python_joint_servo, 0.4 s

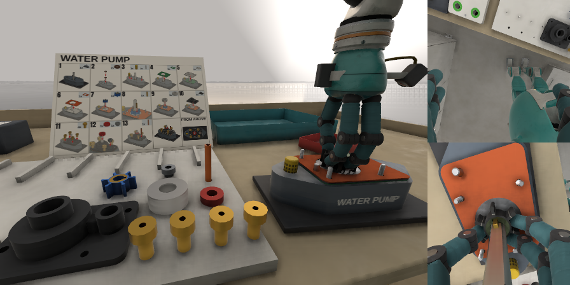R joints 67 99 -56 130 98 -80 -95, 332 -341 80, 0 0 -100, -82 58 0, 21, tips 0 -22 146, 12 20 147, -12 11 147. L joints 138 85 -82 101 -51 115 -37, 344 275 398, 0 0 -100, 0 -100 0, 126, tips 0 75 145, 12 -74 147, -12 -74 147. Torso joints 472. Base. Head -29 18. Camera 190 -45 187, 83 -45 -31, -48 -88 0
right.servo_j([1.162, 1.731, -0.985, 2.274, 1.702, -1.399, -1.667])
right.gripper.move(0.021)
right.move_thumb(0.000, -0.022, 0.146)
right.move_index(0.012, 0.020, 0.147)
right.move_middle(-0.012, 0.011, 0.147)
left.servo_j([2.412, 1.477, -1.439, 1.756, -0.887, 1.999, -0.641])
left.gripper.move(0.126)
left.move_thumb(0.000, 0.075, 0.145)
left.move_index(0.012, -0.074, 0.147)
left.move_middle(-0.012, -0.074, 0.147)
torso.move(0.472)
base.move(0.000, 0.000, 0.000)
head.move(-0.499, 0.319)

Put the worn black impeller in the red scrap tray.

right.servo_j([1.190, 1.745, -0.960, 2.271, 1.745, -1.434, -1.675])
right.gripper.move(0.006)
right.move_thumb(0.000, -0.015, 0.143)
right.move_index(0.012, 0.015, 0.146)
right.move_middle(-0.012, 0.005, 0.144)
head.move(-0.496, 0.317)
